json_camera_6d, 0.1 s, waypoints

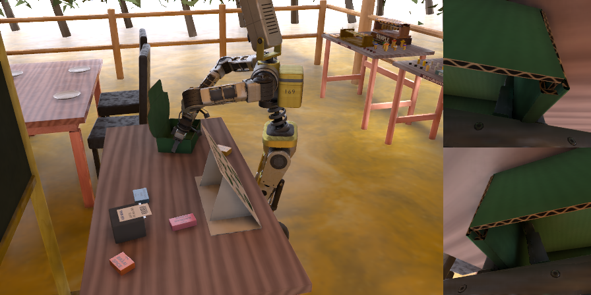R -194 -112 2190, -31 77 55, -19 52 -83, 24. L -243 8 1963, -40 81 42, -14 40 -91, 11. Base. Camera 906, -2 -89 -45
{"right": {"position": [-0.194, -0.112, 2.190], "rotation": [0.930, 0.366, 0.013, -0.191, 0.516, -0.835], "gripper": 0.024}, "left": {"position": [-0.243, 0.008, 1.963], "rotation": [0.904, 0.425, 0.049, -0.139, 0.400, -0.906], "gripper": 0.011}, "base": [0.000, 0.000, 0.000]}

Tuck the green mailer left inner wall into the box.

{"right": {"position": [-0.198, -0.112, 2.190], "rotation": [0.929, 0.370, 0.014, -0.192, 0.512, -0.837], "gripper": 0.024}, "left": {"position": [-0.242, 0.029, 1.969], "rotation": [0.895, 0.442, 0.059, -0.099, 0.325, -0.941], "gripper": 0.024}, "base": [0.000, 0.000, 0.000]}
